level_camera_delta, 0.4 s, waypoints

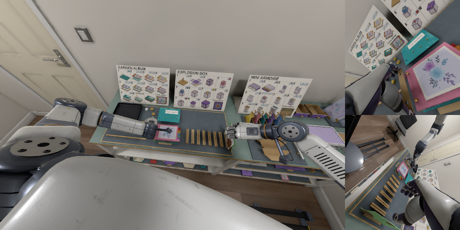R 326 549 252, 6 93 35, -99 3 11, 60, tips 15 9 125, 21 84 125, 4 84 125, -12 85 122, -27 87 109. L -132 701 373, -17 98 2, 0 2 -100, 96, tips 15 20 119, 21 -114 119, 4 -113 121, -13 -107 121, -28 -105 101. Base. Head 21 55. Camera 771, 0 82 58, 100 0 0

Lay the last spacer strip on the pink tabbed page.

R500500500500500500499t500500500i500500500m500500500r500500500l500500500 L514505499500501498500t500498500i500503501m500500500l500500500 B500500500 E500500
